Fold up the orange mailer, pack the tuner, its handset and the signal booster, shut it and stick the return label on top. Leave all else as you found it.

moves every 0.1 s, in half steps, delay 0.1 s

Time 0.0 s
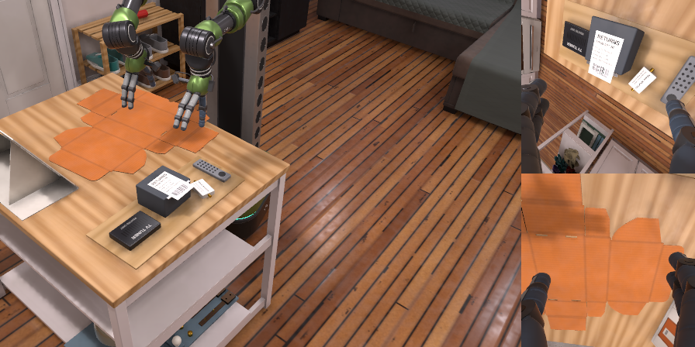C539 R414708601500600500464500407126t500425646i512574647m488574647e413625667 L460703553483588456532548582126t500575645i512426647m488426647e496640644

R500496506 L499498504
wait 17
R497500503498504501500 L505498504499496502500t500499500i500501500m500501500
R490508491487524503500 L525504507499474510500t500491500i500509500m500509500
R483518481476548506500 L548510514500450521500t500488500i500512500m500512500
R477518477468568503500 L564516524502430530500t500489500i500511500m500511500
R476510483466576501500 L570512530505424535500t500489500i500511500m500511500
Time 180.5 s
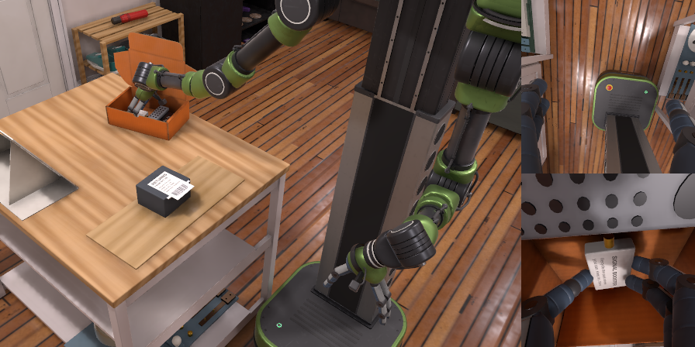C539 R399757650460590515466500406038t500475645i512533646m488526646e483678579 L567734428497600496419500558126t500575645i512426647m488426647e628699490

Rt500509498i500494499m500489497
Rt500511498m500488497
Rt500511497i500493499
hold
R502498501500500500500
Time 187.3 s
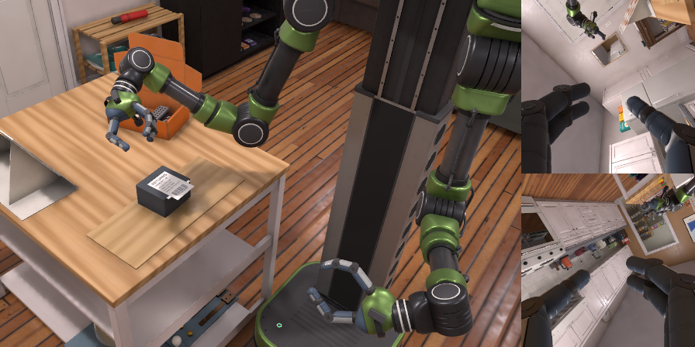C539 R438673489546521414585461535040t500471645i512528647m488528647e504695545 L540692406414488550457571445040t500529645i512472646m488472646e618700470

R597456480479458517500 L527536478416516512500
R554476492 L525536476419514508500
L518528480443510505500
R504498501 L509514490468506501500
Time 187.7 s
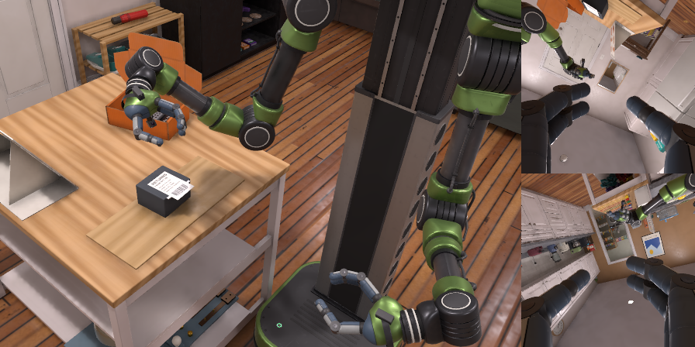C539 R456665484564517425576476560040t500471645i512528647m488528647e507696543 L544698403420509559447536423040t500529645i512472646m488472646e617699467

hold
L502500501
hold
hold
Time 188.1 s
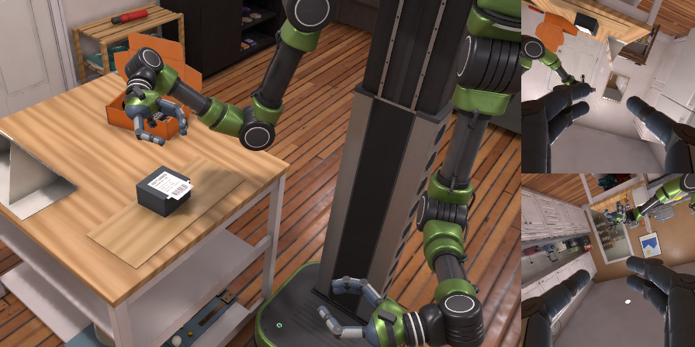C539 R457664484565516426575476561040t500471645i512528647m488528647e507696543 L545700401422517560445524420040t500529645i512472646m488472646e617699465

hold
hold
L504500501
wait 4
B494501500
B483503500
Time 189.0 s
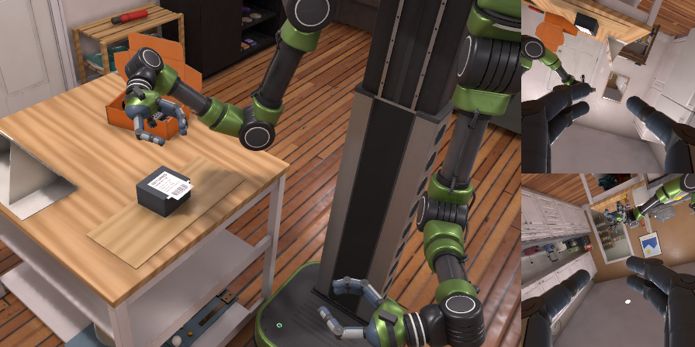C539 R457664484565516426576476561040t500471645i512528647m488528647e507696543 L545701401422517560445524420040t500529645i512472646m488472646e617699465

B471505499
B460507499
B450509499
B441510499
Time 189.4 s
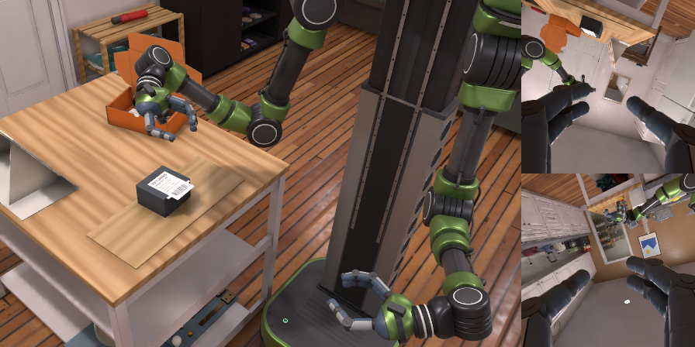C539 R464665491565516426576476561040t500471645i512528647m488528647e515696550 L552701408422517560444525421040t500529645i512472646m488472646e625699473

B436511499
B434511499
B433511499
B435511499
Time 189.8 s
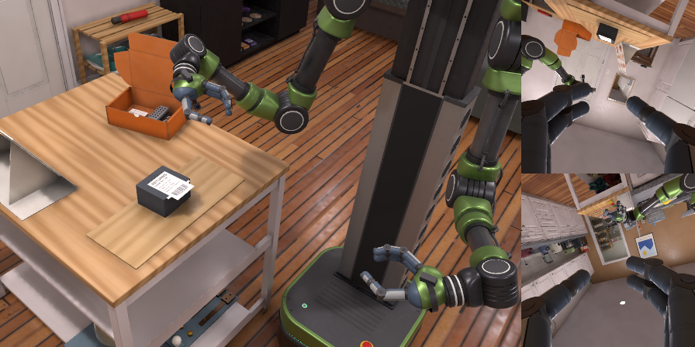C539 R484664510565516426576476561040t500471645i512528647m488528647e534696568 L572700426422517560444524421040t500529645i512472646m488472646e644699490

B438511499
B444510499
B452508499
B463507499
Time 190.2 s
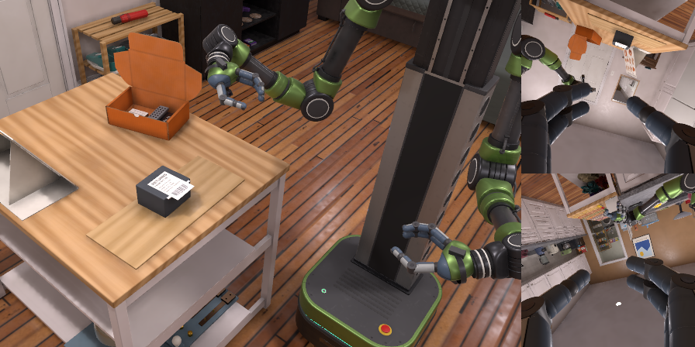C539 R503664528564516425576476560040t500471645i512528647m488528647e554696586 L592700444422517560444524421040t500529645i512472646m488472646e664699507

B474505499
L495502496500500500500 B485502500
B492498500
B488492501
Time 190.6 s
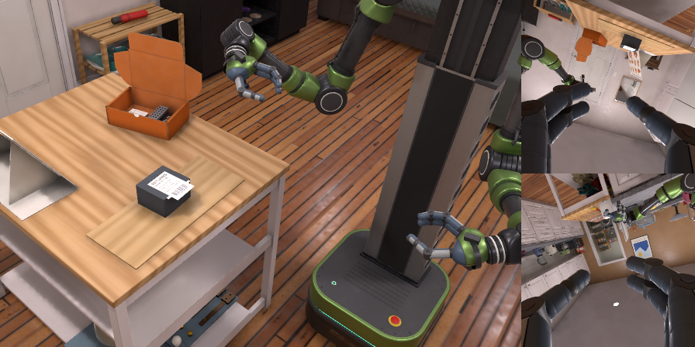C539 R513664537564516425576476560040t500471645i512528647m488528647e563696594 L601700453422517560444524421040t500529645i512472646m488472646e673699516

B475483501
B462474501
B454469501
B452468501
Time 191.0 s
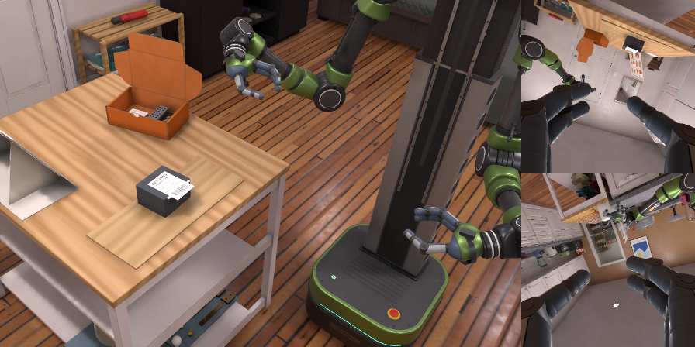C539 R513665544565517426576475560040t500471645i512528647m488528647e564696605 L601702461422517560444525421040t500529645i512472646m488472646e674699527

L501498504 B455471501
B464476501
B476484501
hold
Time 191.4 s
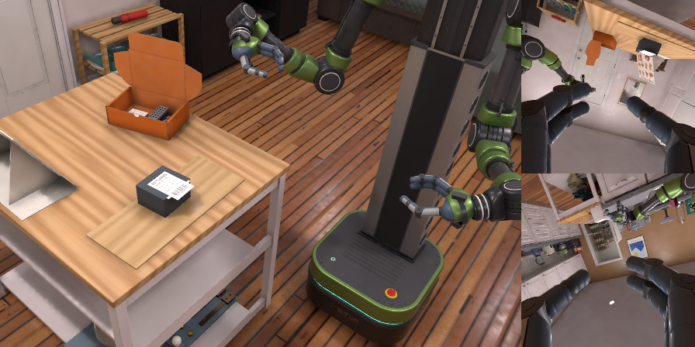C539 R515664570565516425576476561040t500471645i512528647m488528647e565696627 L604700487422517560444524420040t500529645i512472646m488472646e676699549

hold
hold
hold
hold
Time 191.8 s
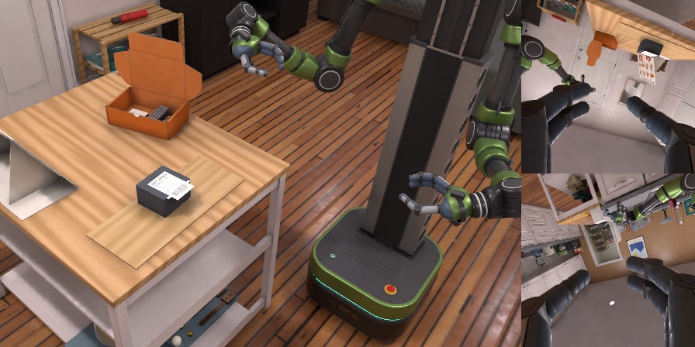C539 R515665570565517426576476561040t500471645i512528647m488528647e566696629 L604701487422517560444524420040t500529645i512472646m488472646e676699552

hold
hold
hold
hold
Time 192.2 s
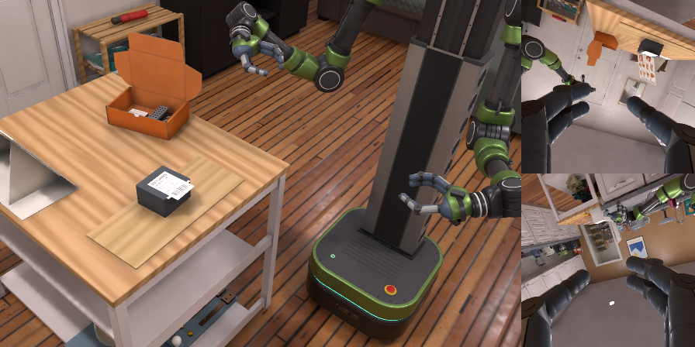C539 R515664572565516426576476561040t500471645i512528647m488528647e566696629 L604700488422517560444524420040t500529645i512472646m488472646e676699552

hold
hold
hold
hold
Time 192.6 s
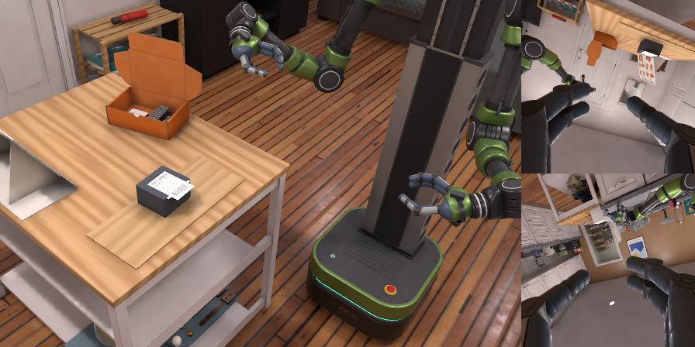C539 R515665571565516426576476561040t500471645i512528647m488528647e566696629 L604701488422517560444524421040t500529645i512472646m488472646e676699552

B500499500
B499496501
B498491502
B496486504
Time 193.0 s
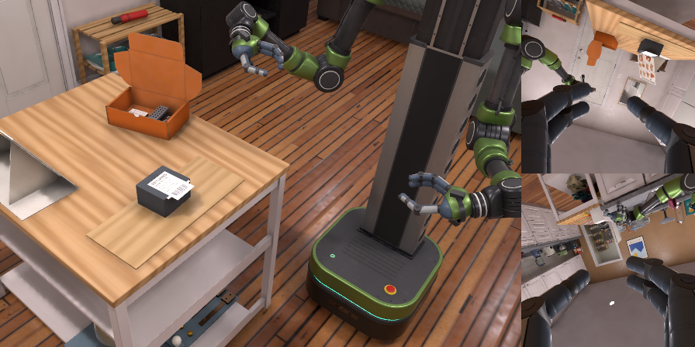C539 R515664571565516426576476561040t500471645i512528647m488528647e565696630 L604701488422517560444524420040t500529645i512472646m488472646e676699552

B495481505
B494476506
B493472507
B492467508
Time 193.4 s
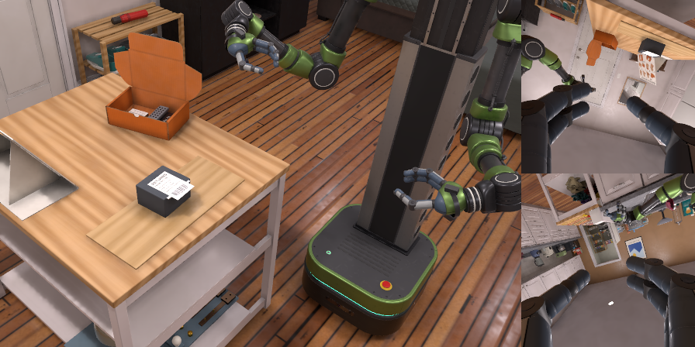C539 R511664575566517427575476562040t500471645i512528647m488528647e560696635 L601701493421517559445524420040t500529645i512472646m488472646e672699559

B491463509
B490459510
B488455511
B487451512
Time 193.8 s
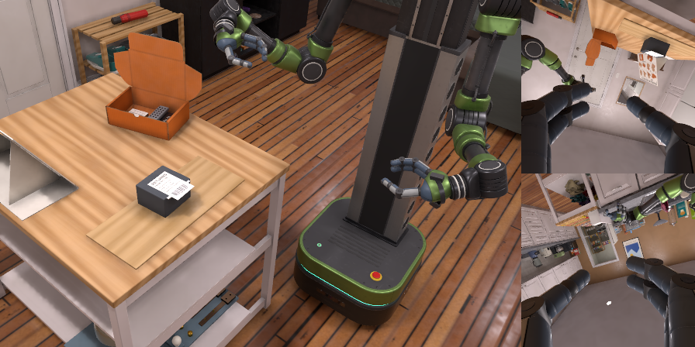C539 R503664584568517428573476564040t500471645i512528647m488528647e550696645 L594701504419517557448524418040t500529645i512472646m488472646e664699571

B487447513
B487444514
B486441515
B485438515
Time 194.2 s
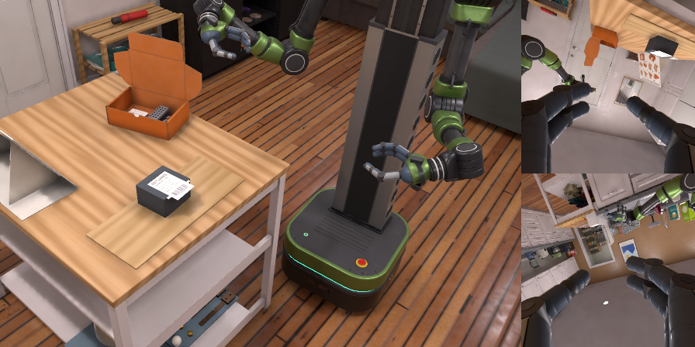C539 R490664596570517431571476566040t500471645i512528647m488528647e535696658 L585701520417517554451524416040t500529645i512472646m488472646e651699590

B484435516
B483433516
B483431517
B483429517
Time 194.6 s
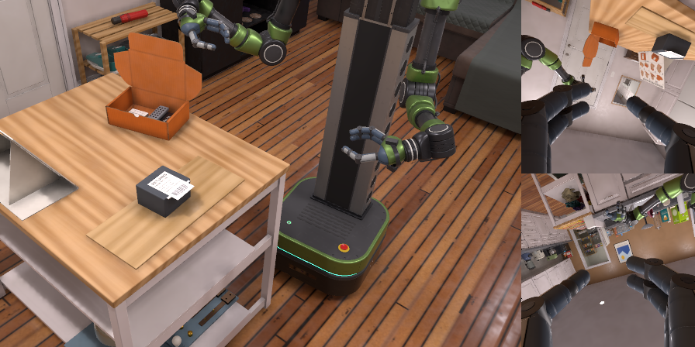C539 R474664611573516434568476570040t500471645i512528647m488528647e516696675 L572701539415517550455524414040t500529645i512472646m488472646e635699611

B483427518
B482426518
B482425519
B482425519
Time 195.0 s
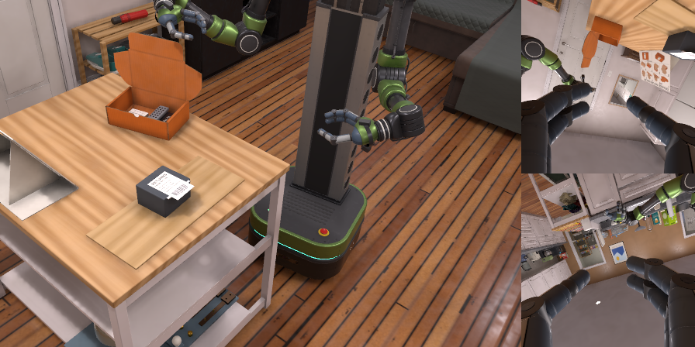C539 R454664626577516438564476573040t500471645i512528647m488528647e494696692 L556701559413517545459524412040t500529645i512472646m488472646e616699635

B482425519
B481425518
B482425518
B482426518
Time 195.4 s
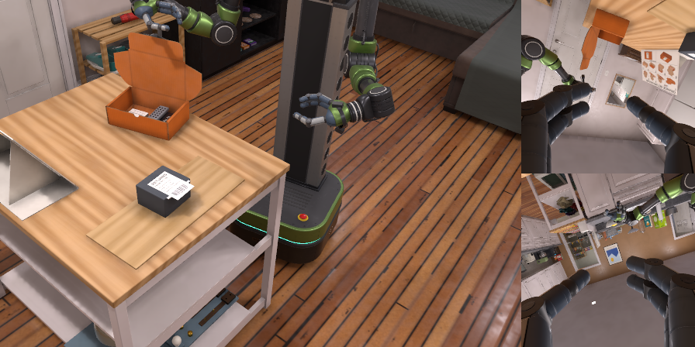C539 R434664641580516442560476576040t500471645i512528647m488528647e470696709 L539701580410517541464524410040t500529645i512472646m488472646e595699658

B483427518
B482428518
B483429518
B483432517
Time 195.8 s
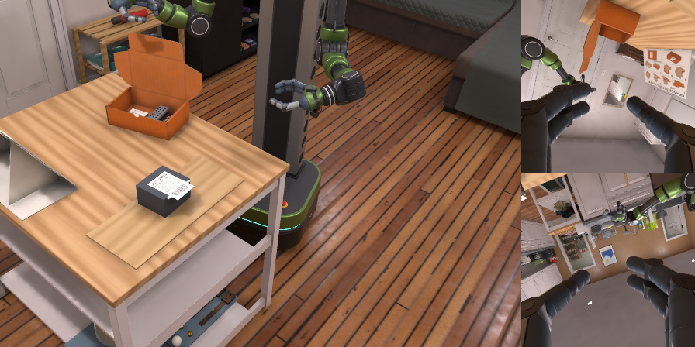C539 R413665654583516447556476579040t500471645i512528647m488528647e445696724 L521701598408517536469524408040t500529645i512472646m488472646e572699680

B484434516
B485437516
B485439515
B486442514
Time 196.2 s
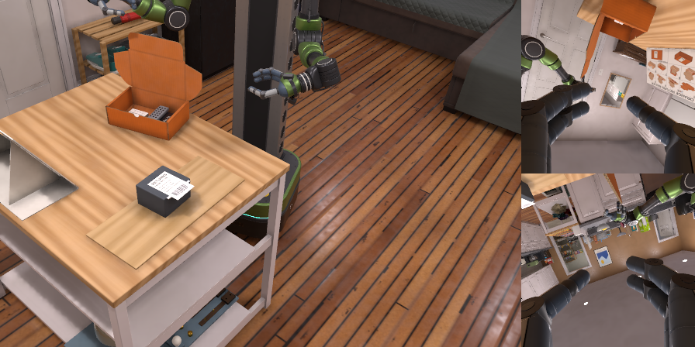C539 R393664665585516451552476582040t500471645i512528647m488528647e422696736 L504700615407517531473524407040t500529645i512472646m488472646e551699699

B487445513
B488449513
B488453512
B489457511
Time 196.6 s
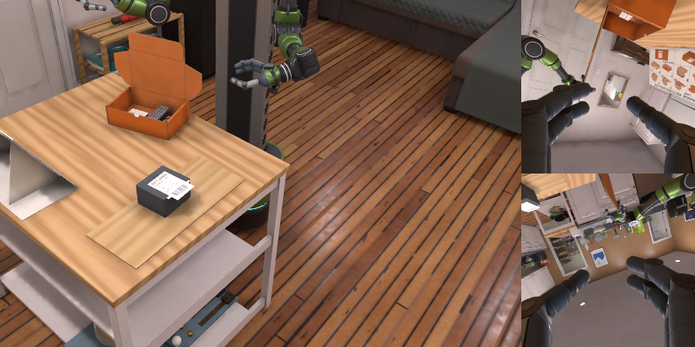C539 R376665673587516454549476584040t500471645i512528647m488528647e402696746 L489700628405517528477524406040t500529645i512472646m488472646e533699713

B490461509
B491466508
B492470508
B494474507
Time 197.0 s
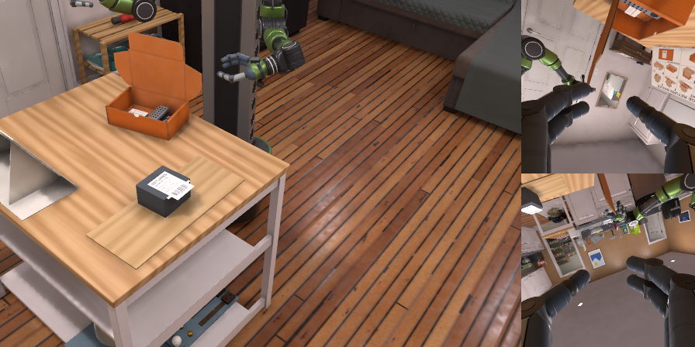C539 R364665679589516457546476585040t500471645i512528647m488528647e388696752 L478701637405517525480524405040t500529645i512472646m488472646e520699724

B495479505
B496484504
B497489503
B498493502
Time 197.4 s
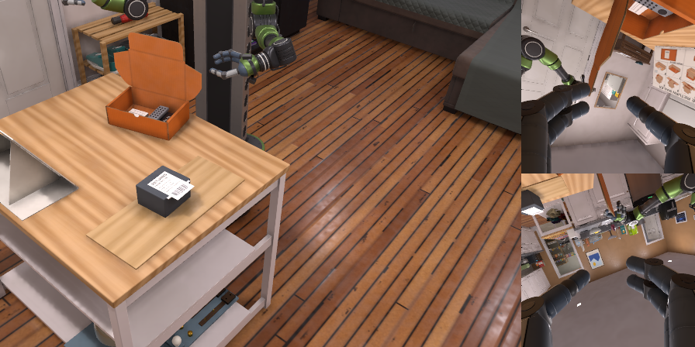C539 R357665682589516458545476586040t500471645i512528647m488528647e380696756 L472701641404517523481524405040t500529645i512472646m488472646e512699729

hold
hold
hold
hold
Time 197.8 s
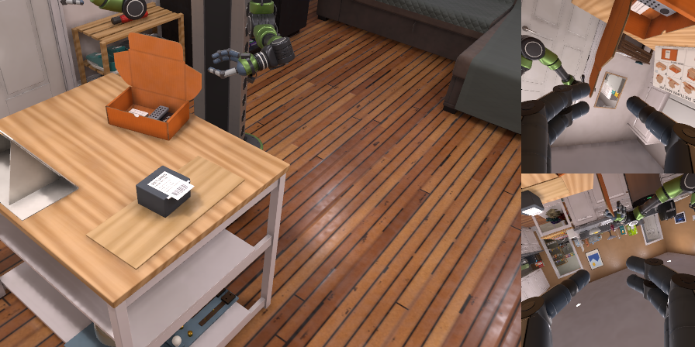C539 R356664683589516458545476586040t500471645i512528647m488528647e379696756 L471701642404517523481524405040t500529645i512472646m488472646e511699730

hold
hold
R501502502 L501502502
R501512502e500514500 L501514502e501514498
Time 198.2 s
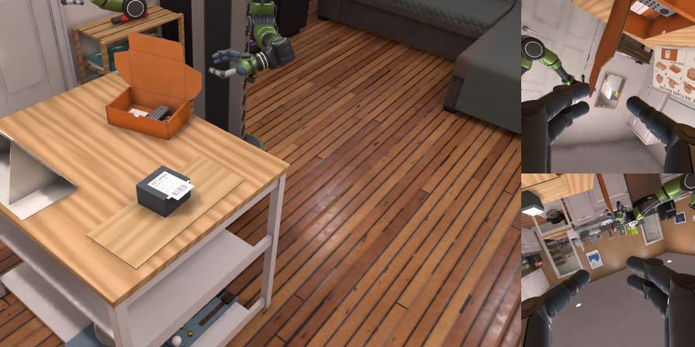C539 R356664683589516458545476586040t500471645i512528647m488528647e379696756 L471701642404517523481524405040t500529645i512472646m488472646e511699730

R502530501e500532500 L502532501e501532498
R501550502e500548500 L502548501e501548498
R501560502e502556501 L500558500e500554500
R501562502e504556501 L499562502e500556500
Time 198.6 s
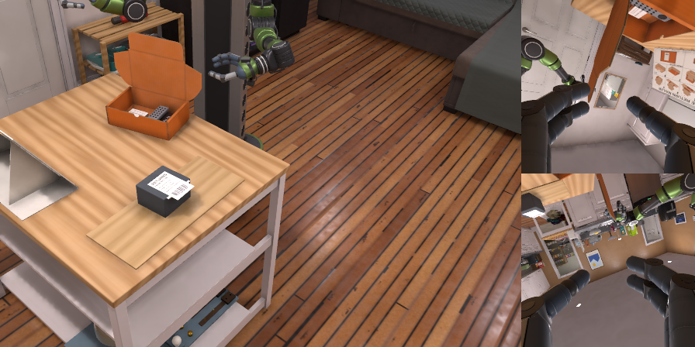C539 R356669683589516458545476586040t500471645i512528647m488528647e379700756 L471705642404517523481524405040t500529645i512472646m488472646e511703730

R501556502e500554500 L501556502e500554500
R501540502e495550496 L501542502e501552498
hold
hold
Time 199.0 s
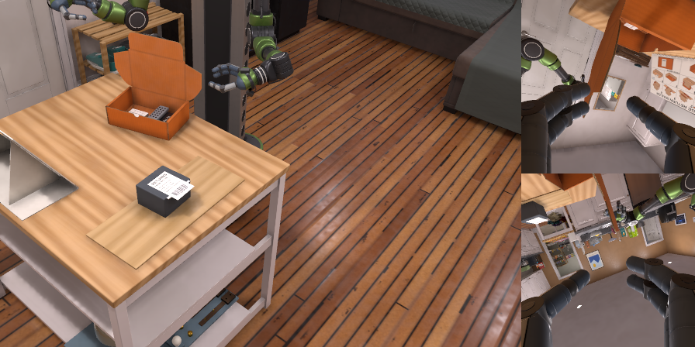C539 R356679683589516458545476586040t500471645i512528647m488528647e379710757 L471715642404517523481524405040t500529645i512472646m488472646e511712730

hold
hold
R501548502 L511500505500504500500
R503594505498502499500 L521498506500506500500
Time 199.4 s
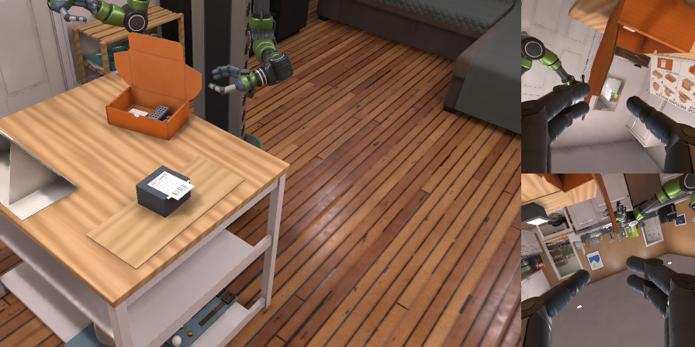C539 R356679683589516458545476586040t500471645i512528647m488528647e379712756 L471716642404517523481524405040t500529645i512472646m488472646e511714730

R508634508 L521498506
R513642514500504500500 L513498504
R520642518
R524634519501504502500
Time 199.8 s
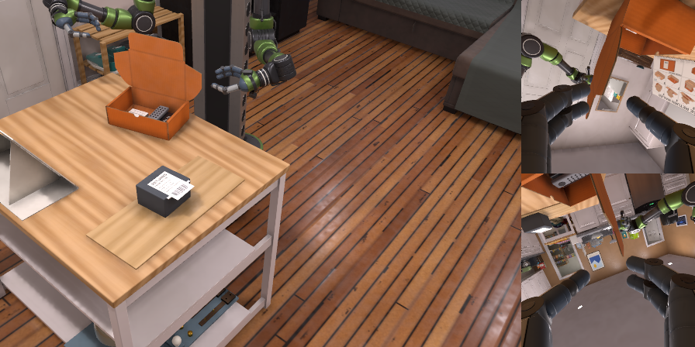C539 R357698683589516458545476586040t500471645i512528647m488528647e387714761 L474716643405517525479524405040t500529645i512472646m488472646e512714729

R520596516
hold
hold
hold
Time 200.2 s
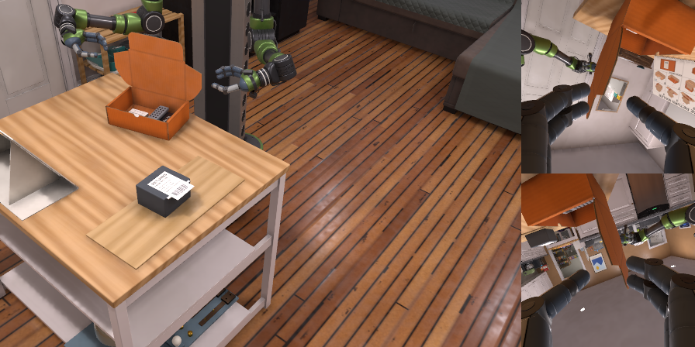C539 R360715686588516456547476585040t500471645i512528647m488528647e395715765 L474716643405517525479524405040t500529645i512472646m488472646e512714729

hold
hold
hold
R545506481501496498500t500504500i500495500m500495500 L456506515499506502500t500497500i500504500m500504500
R584514461499490496500t500505500i500494500m500494500 L416514526499512504500t500496500i500505500
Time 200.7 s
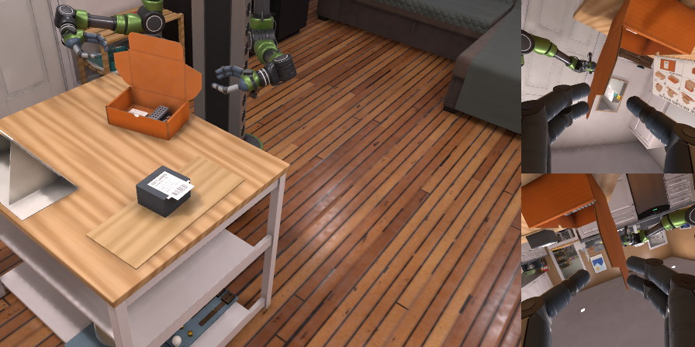C539 R360716686588517456547476585040t500471645i512528647m488528647e395715765 L474716643405517526479524405040t500529645i512472646m488472646e512714729

R595516456499486496500 L403518529501516504500m500504500
R574512467499486498500t500505500i500494500m500494500 L425514523501514504500t500496500i500505500m500504500
R545506481499490498500t500505500i500494500m500494500 L454508514501510502500t500496500i500505500m500504500
R527504491i500494500m500494500 L473502509499506502500t500496500m500504500
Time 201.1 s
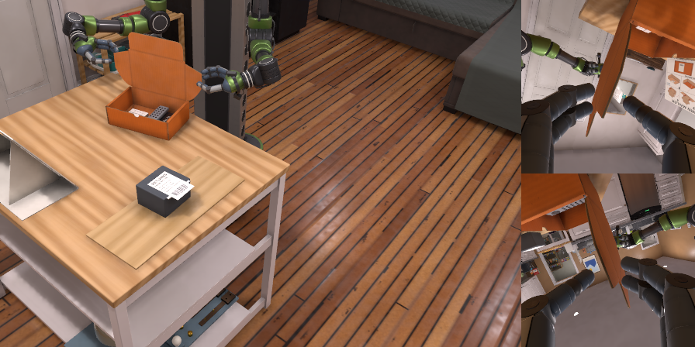C539 R374718679592515463540476588028t500477645i512521647m488521647e399715767 L459718647407515533471524407030t500525645i512478646m488477646e510715730

Rt500505500i500494499m500494499 L486500506t500496500i500505500m500504500
R506500500500498500500t500504501i500494500m500494500 Lt500496500i500505500m500504500
Rt500504500i500495500m500494500 Lt500496500m500504500
Rt500505500i500495500m500495500 Lt500496500i500505500m500504500
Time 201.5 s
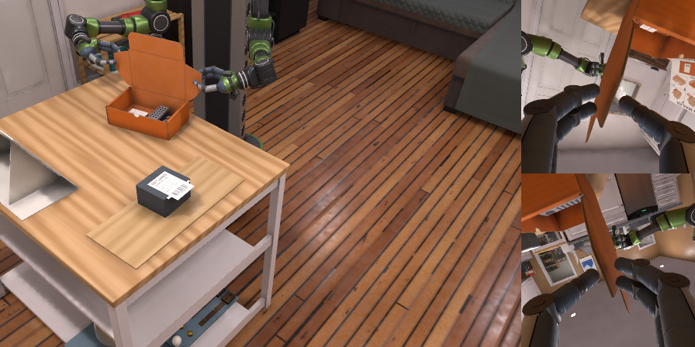C539 R376718678592514465538475589016t500482646i512515647m488515647e399715767 L457719648407514535469524408021t500520645i512483646m488481646e509715730

Rt500506500i500495500m500494500 Lt500496500i500505500m500504500
Ri500495500m500494500 Lt500496500i500505500m500504500
R501498498t500505500i500495500m500495500 L501498498502500501500t500496500i500505500m500504500
R497498495502500499500i500495500m500499500 L500498494502500499500t500496500i500505500m500504500
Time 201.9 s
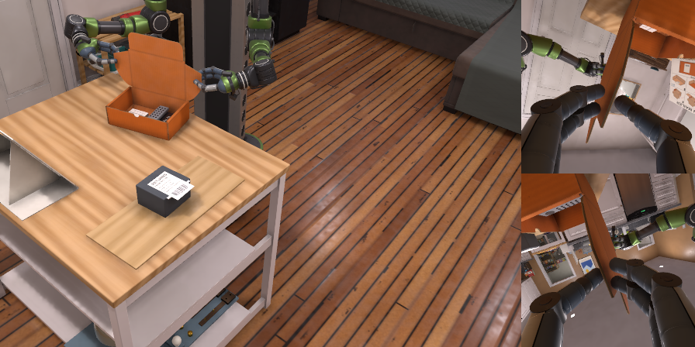C539 R376719678593514465538475589005t500487646i512509647m488509647e399715767 L457719648407514535469524408011t500515645i512488647m488485646e509715730

R496500486505500497500t500504498i500498499m500496498 L496500486505500497500t500496500i500505500m500504500
R491502479507498496500t500509496i500495497m500492496 L491502479509504498500t500496500i500505500m500504500
R490504470511478489500t500513493i500492495m500487494 L489506472516524500500t500496500i500504500m500499500
R487506465514456481500t500514493i500492496m500486494 L486506467523544507500t500496501m500499500
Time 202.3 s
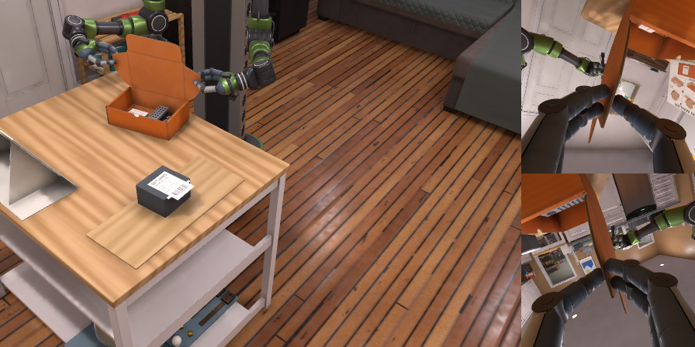C539 R376719676593514466536472589000t500490645i512505645m488509647e397715765 L456719645408514537468527409002t500511645i512494647m488489647e509714728

R488506468510448478500m500486494 L486506467520552510500t500500501i500501500m500501500
R489506472503454482500 L487506471514546510500t500496498i500506497m500505498
R492506475499468487500t500512495i500492497 L486506477508532508500t500491495i500511495m500510497
R497506474498480493500i500491496 L485504481502520507500t500487492i500514493m500512495
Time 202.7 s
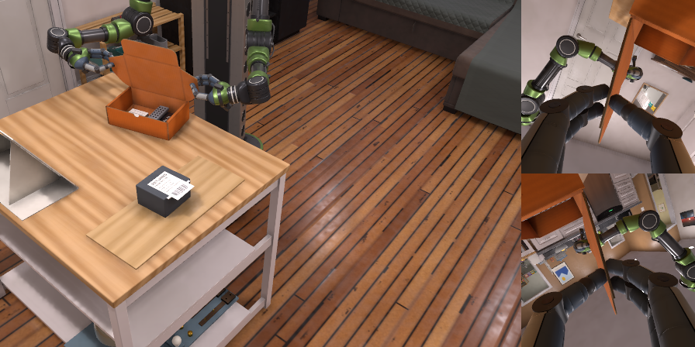C539 R374720671600503493508465593000t500491644i512505645m488508647e384712752 L454720640421504561444534425000t500509645i512494647m488490646e509709708

R500508469 L479506479501510504500m500510496
R503508466 L473506478t500488494i500514493m500510496
R506508473 L476506483t500489495
R507504483500500500500 Li500514494
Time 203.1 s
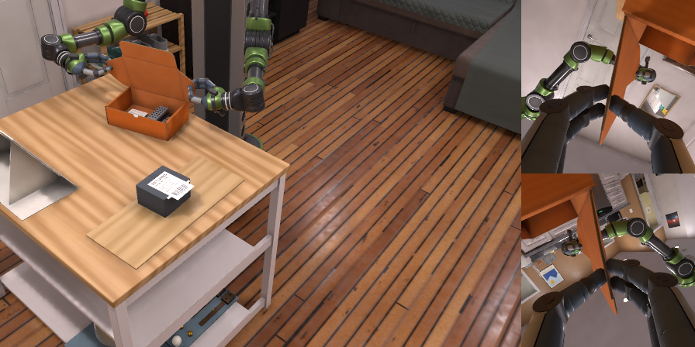C539 R373721666600501499501466594000t500492644i512505645m488508647e378709745 L451721636425501566438533429000t500507644i512494646m488491645e507705698

R507502496 Lm500509497
L495500505
hold
hold
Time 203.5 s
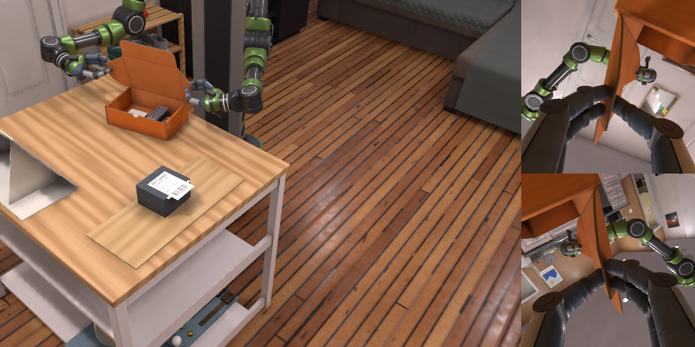C539 R373721664600501500501466594000t500491645i512505645m488508647e377708744 L450721635425501567438533429000t500508644i512495646m488491645e507704697

hold
R510504493499506502500t500506497i500496498m500493497 L485502500497494497500t500494497i500507497m500505498
R513506483498512506500t500499500i500499500m500499500 L476506495495488496500t500499500i500501500m500501500
R517508476495520509500t500498500i500501500m500501500 L471508494491480495500t500501500i500499500m500498500
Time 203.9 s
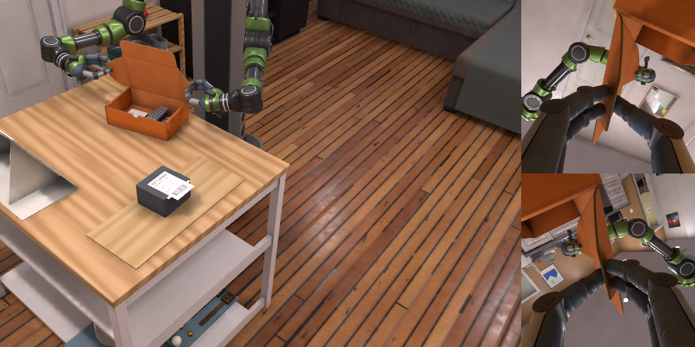C539 R373721664600502498502466594000t500491645i512505645m488508647e377709744 L449721635424502566439533428000t500509644i512495646m488492645e507704697

R518512474494526513500t500498500i500503500m500503500 L469510493488474497500t500502499i500497500m500497500
R520512474494530515500t500498500i500505500m500503500 L468512497485470496500t500502499i500496500m500496500
R523508477492534514500t500493500i500510501m500509500 L467510499485466496500t500507499i500489499m500492500
R524506480492534514500t500483499i500520501m500517499 L466508501485466494500t500517500i500480499m500483500
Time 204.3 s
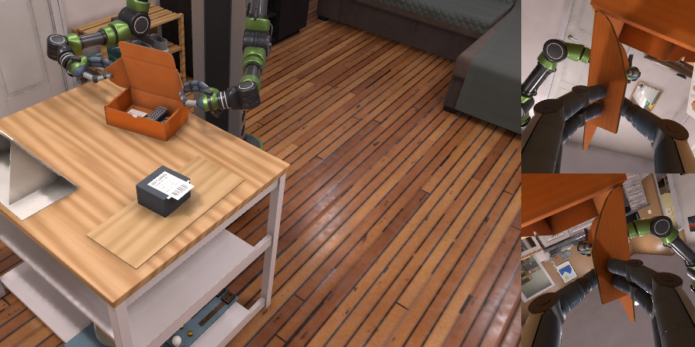C539 R376723659598508485517470594009t500485646i512509645m488514647e381710747 L445723633416508554450529419010t500514645i512489647m488486646e506706702

R528504481492532512500t500473498i500528501m500525498 L465506505487466496500t500528499i500473499m500473500
R528504483491528510500t500472499i500532500m500531497 L467504505486472498500t500527500i500468499m500468499
R522502488491524510500t500484500i500530498m500527496 L476502506486476498500t500516500i500475498m500472497
R504498501492518508500t500495501i500522498m500519497 L499496504488482499500t500505501i500482498m500480497
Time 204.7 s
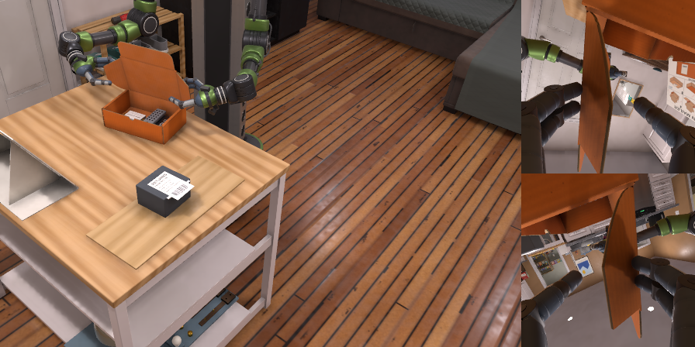C539 R379724655594513468535476591065t500459645i512539646m488542645e389713754 L439724633409513538465523409065t500541645i512460646m488457646e506711712

R485492517492512506500t500501501i500513498 L525490501491488502500i500498501m500501501
R469484535493508504500i500497500m500502500 L548486505493492502500i500506502m500510503
R463478552495508503500t500501500i500489502m500492503 L563480514493494502500i500509502m500513502
R464462583497508503500i500488502m500488503 L582464540496492501500i500507501m500509501
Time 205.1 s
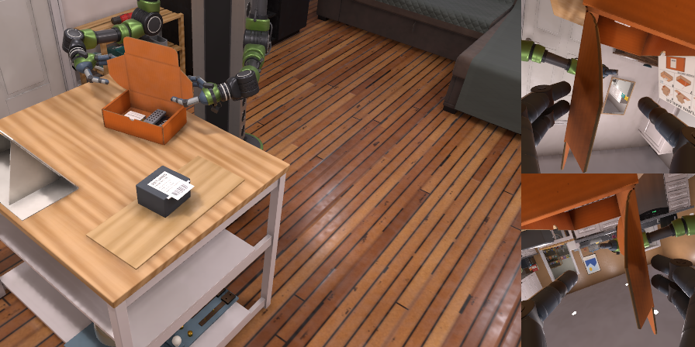C539 R377723658591515460542481589079t500457646i512552645m488555643e392714759 L443723633406515531472518406072t500542646i512453646m488452646e507712718

R473446611499510502500i500491502m500488503 L594446564498490499500
R492444616499510502500 L585446582499488498500
R513454601500510500500m500496501 L560454583499490498500
R533470567500508500500 L521470572500492500500i500501500
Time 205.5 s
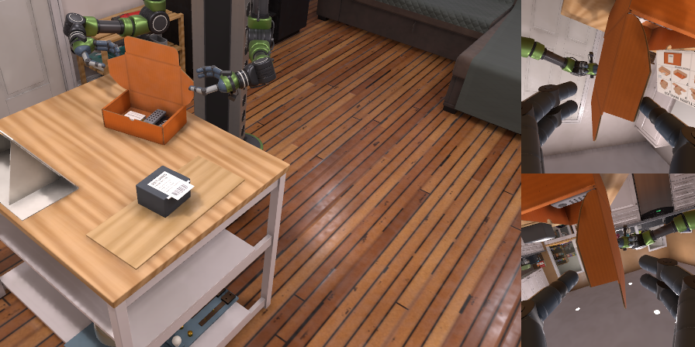C539 R373715674588516455548483586067t500458645i512541647m488543646e398715766 L457715643404516525478517404067t500543646i512458647m488458646e509714729

R546482536500506500500m500499500 L488480557500494500500
R545490504 L470490533
R537494486500502500500 L463494514t500499500
R530498475 L462498502
